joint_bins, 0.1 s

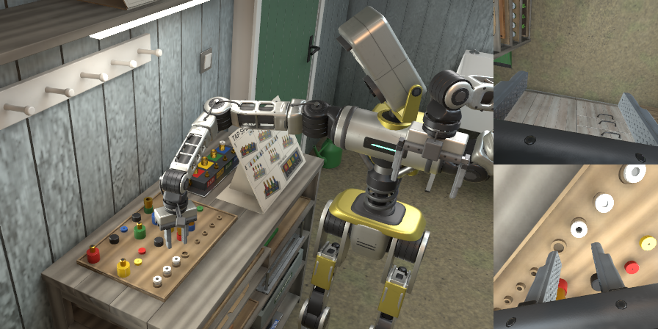R joints 73 76 -91 86 87 -72 133, 407 -478 905, -1 0 -100, 84 -54 -1, 38. L joints 152 27 -121 88 -38 97 -131, 381 135 1311, 0 0 -100, 0 100 0, 110. Torso joints 477. Base. Camera 1351 193 1857, -77 -38 -51, -47 88 6

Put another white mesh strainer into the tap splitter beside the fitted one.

128 127 128 127 128 128 128 88 128 128 128 128 128 128 128 255 128 128 128 128
